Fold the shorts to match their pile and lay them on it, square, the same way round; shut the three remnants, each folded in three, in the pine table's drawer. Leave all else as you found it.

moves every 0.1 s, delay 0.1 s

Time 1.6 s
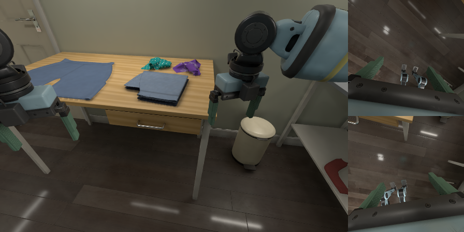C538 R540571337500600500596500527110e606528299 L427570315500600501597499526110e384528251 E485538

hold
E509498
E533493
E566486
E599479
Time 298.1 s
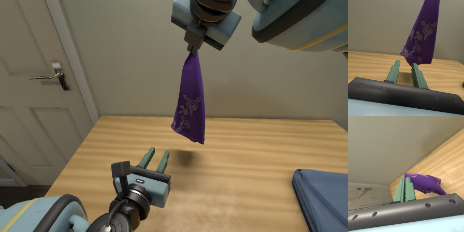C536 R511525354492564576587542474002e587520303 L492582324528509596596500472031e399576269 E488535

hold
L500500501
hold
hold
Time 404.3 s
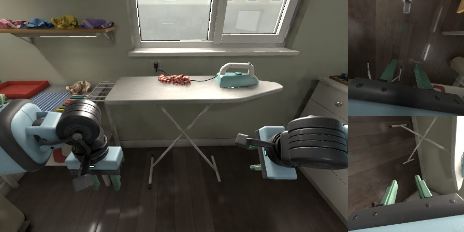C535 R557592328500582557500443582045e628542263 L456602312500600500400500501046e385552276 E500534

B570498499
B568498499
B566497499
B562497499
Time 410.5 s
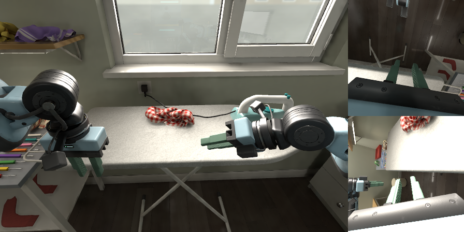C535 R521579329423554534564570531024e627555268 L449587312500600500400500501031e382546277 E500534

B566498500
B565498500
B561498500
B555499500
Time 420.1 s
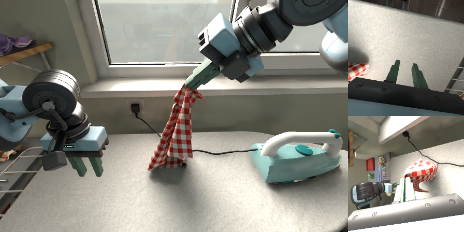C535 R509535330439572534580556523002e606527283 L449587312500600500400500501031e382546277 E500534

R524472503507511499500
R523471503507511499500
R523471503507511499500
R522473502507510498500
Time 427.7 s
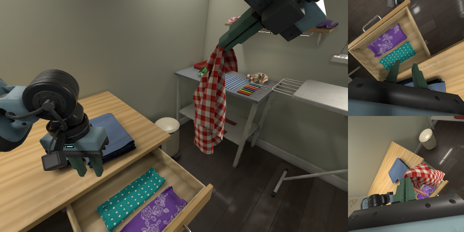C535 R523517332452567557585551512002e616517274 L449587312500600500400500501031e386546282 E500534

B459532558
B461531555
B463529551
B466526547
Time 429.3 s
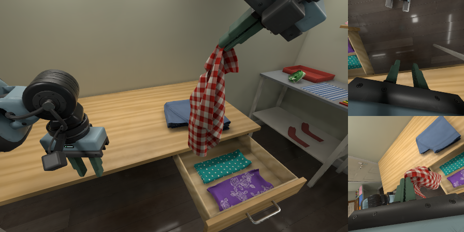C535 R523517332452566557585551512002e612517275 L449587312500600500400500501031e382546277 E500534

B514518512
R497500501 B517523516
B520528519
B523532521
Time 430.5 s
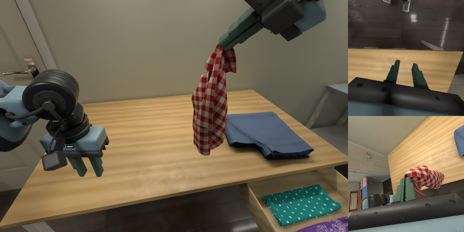C535 R523517332452567557585551512002e612517275 L449587312500600500400500501031e382546277 E500534

B521528518
B518524516
B514519513
B511514509
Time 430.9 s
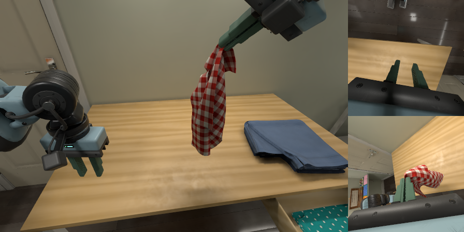C535 R523517332452567557585551512002e614517273 L449587312500600500400500501031e383546277 E500534

B507509506
hold
hold
hold
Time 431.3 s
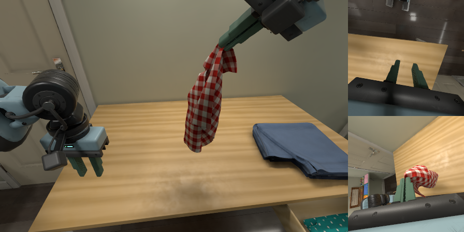C535 R523517332452567557585551512002e612517275 L449587312500600500400500501031e382546277 E500534

hold
hold
hold
hold
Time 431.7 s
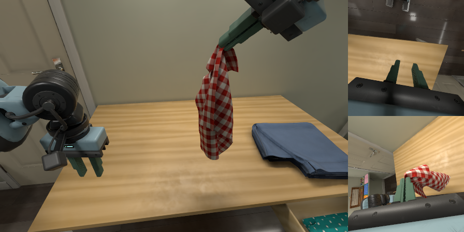C535 R523517332452567557585551512002e612517275 L449587312500600500400500501031e382546277 E500534

hold
hold
hold
hold
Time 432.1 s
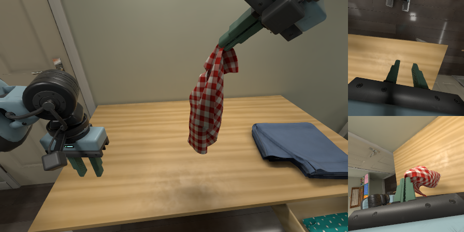C535 R523517332452567557585551512002e612517275 L449587312500600500400500501031e382546277 E500534

hold
hold
hold
hold
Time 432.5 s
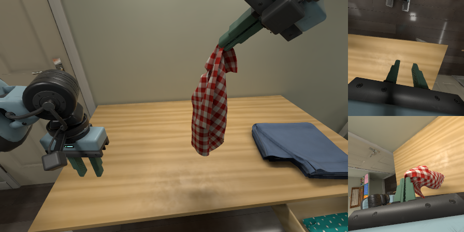C535 R523517332452567557585551512002e612517275 L449587312500600500400500501031e382546277 E500534

hold
hold
hold
hold
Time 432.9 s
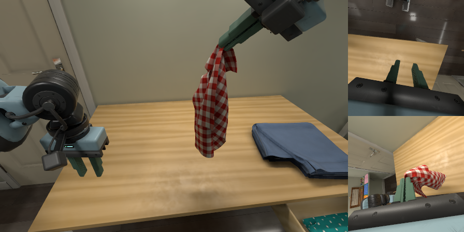C535 R523517332452567557585551512002e612517275 L449587312500600500400500501031e382546277 E500534

hold
hold
hold
hold
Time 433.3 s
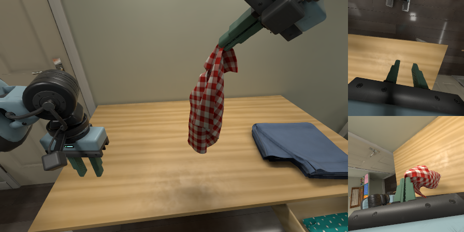C535 R523517332452567557585551512002e612517275 L449587312500600500400500501031e382546277 E500534

hold
hold
hold
hold
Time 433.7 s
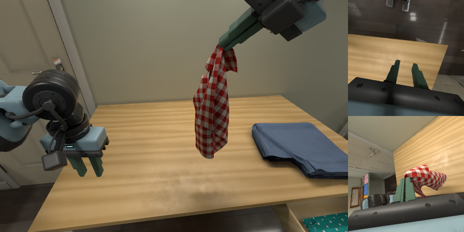C535 R523517332452567557585551512002e612517275 L449587312500600500400500501031e382546277 E500534

hold
hold
hold
hold
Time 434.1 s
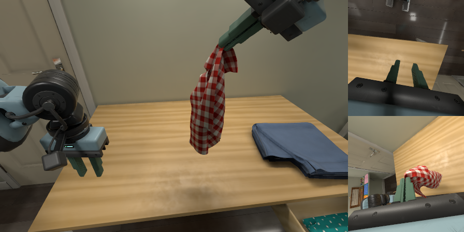C535 R523517332452567557585551512002e612517275 L449587312500600500400500501031e382546277 E500534

hold
hold
hold
hold
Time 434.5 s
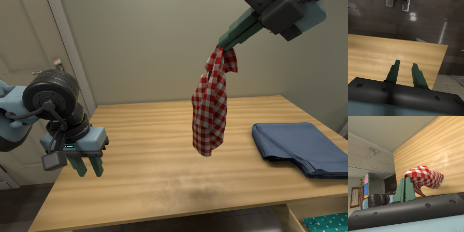C535 R523517332452567557585551512002e612517275 L449587312500600500400500501031e382546277 E500534

hold
hold
hold
hold
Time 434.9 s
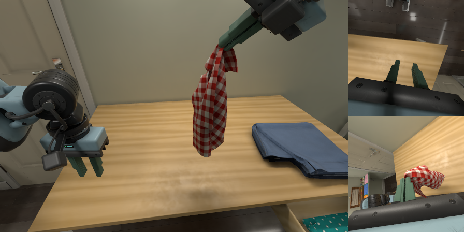C535 R523517332452567557585551512002e612517275 L449587312500600500400500501031e382546277 E500534

hold
hold
hold
hold
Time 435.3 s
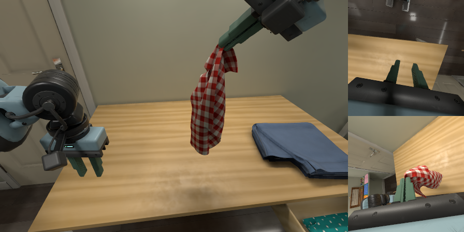C535 R523517332452567557585551512002e612517275 L449587312500600500400500501031e382546277 E500534

hold
hold
hold
hold
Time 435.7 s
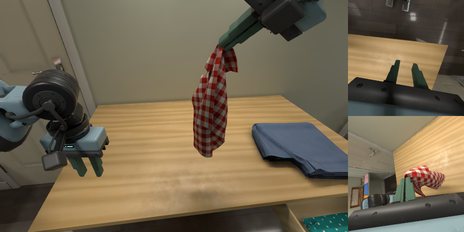C535 R523517332452567557585551512002e612517275 L449587312500600500400500501031e382546277 E500534

hold
hold
hold
hold
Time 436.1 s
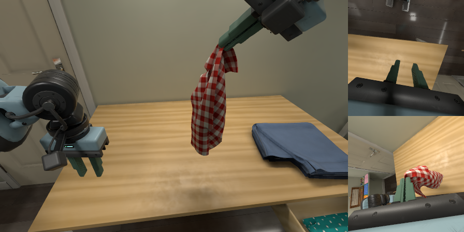C535 R523517332452567557585551512002e612517275 L449587312500600500400500501031e382546277 E500534

hold
hold
hold
hold
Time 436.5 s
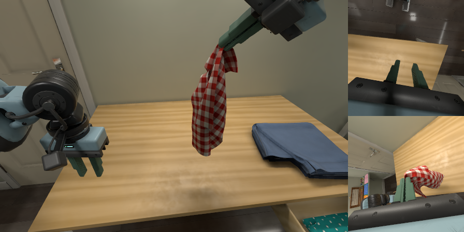C535 R523517332452567557585551512002e612517275 L449587312500600500400500501031e382546277 E500534

hold
hold
R499507508500508500500
R498514516500515500500
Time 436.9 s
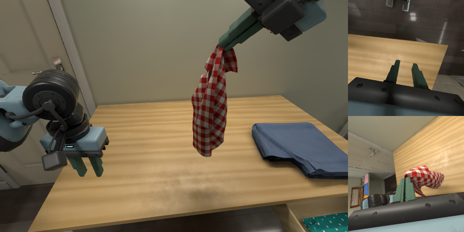C535 R523517333453566558585551511002e612517275 L449587312500600500400500501031e382546277 E500534

R497518519500518500500
R498517518500519500500
R499517518501519500500
R499517518501519500500
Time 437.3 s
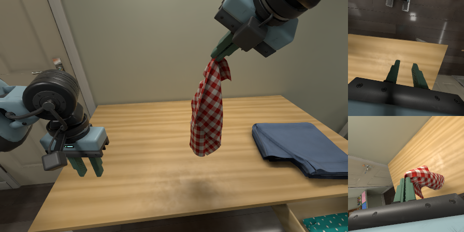C535 R522525341472566570585551485002e606516279 L449587312500600500400500501031e382546277 E500534

R499518518500519500500e481495509
R499518517500519500500e479494509
R498517517500519500500e477496510
R498518517500519500500e475498511
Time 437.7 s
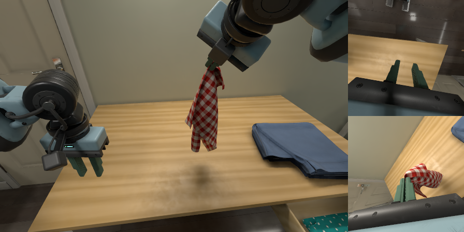C535 R522532348490566574578551465002e599514282 L449587312500600500400500501031e382546277 E500534

R499518516500519500500
R499516515500517500500
R499510509500511500500
hold
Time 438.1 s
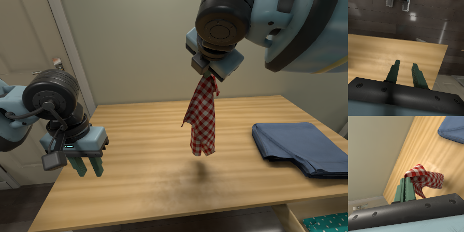C535 R521539355510566574566551445002e587514287 L449587312500600500400500501031e382546277 E500534

hold
hold
R500500500
hold
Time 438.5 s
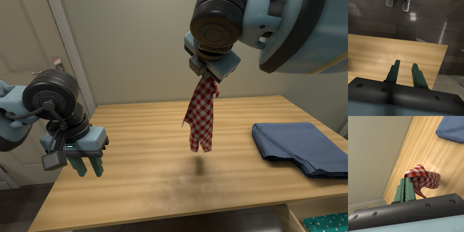C535 R521539355511566574566551445002e587514287 L449587312500600500400500501031e382546277 E500534

L502501500500500499500
L505501499500500498500
L509502499500501497500
L514503498499501495500
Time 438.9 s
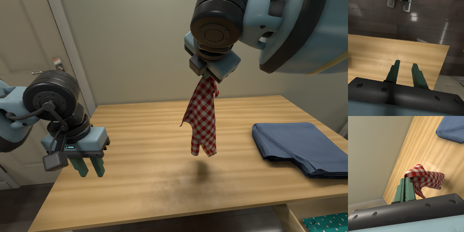C535 R521539355510566574566551445002e587514287 L451587312503600500400503501031e382547277 E500534

L518503497499501493500e502501502
L521503497499501491500e501500501
L525503496499502490500e502501502
L529503494498502488500e504502503
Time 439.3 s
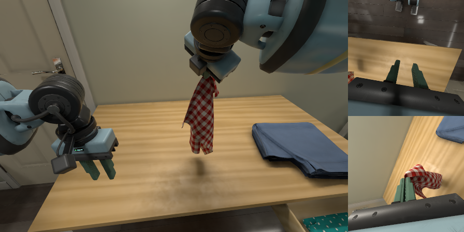C535 R521539355510566574566551445002e587514287 L459588310513599499401513503031e383547278 E500534

L533503493498502487500e503504503
L535501492497501485500e505505504
L538500490497501484500e505506504
L540497489496501483500e505506504
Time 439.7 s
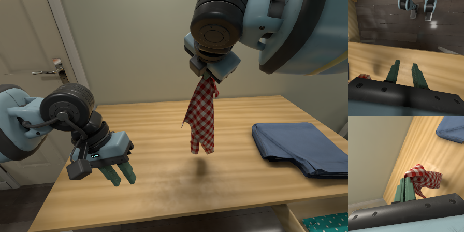C535 R521539355510566574566551445002e587514287 L473589307532594494406533504031e385549280 E500534

L543494488495500481500e507506505
L543492487495499480500e505507504
L544489486494498480500e507507505
L544485486493498479500e507507505
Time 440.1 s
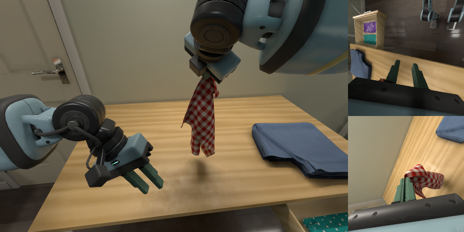C535 R521539355510566574566551445002e587514287 L491586302557581488418558501031e387551282 E500534

L543482487492497478500e508508505
L542479487491496477500e506509504
L541475488490495477500e508509505
L538473490489494477500e509510505
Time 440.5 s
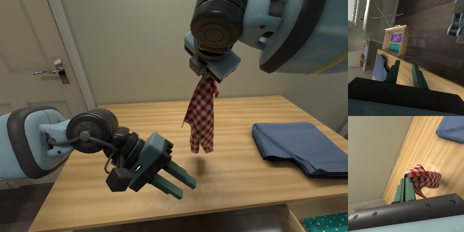C535 R521539355510566574566551445002e587514287 L510578296580557483441580489031e391554284 E500534

L535471493488493477500e510510505
L531469497488491477500e509510504
L527469499487490477500e510510504
L523470503486490478500e510511504
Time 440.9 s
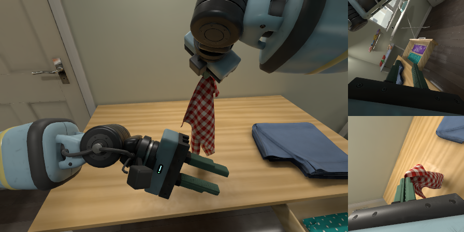C535 R521539355510566574566551445002e587514287 L526564293597520486477591465031e396559287 E500534

L519471507485489479500
L515473511484487480500
L511475514483486481500
L507480517483486482500
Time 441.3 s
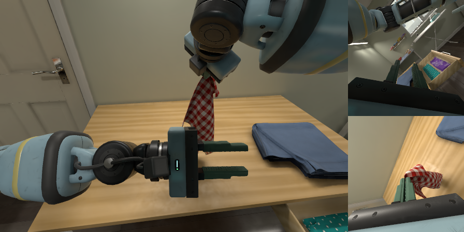C535 R521539355510566574566551445002e587514287 L532553296600492500507584446031e400562288 E500534

L504484520483486483500e512516502
L500489521483485484500
L497493522483484486500
L494498523483484488500e511510502
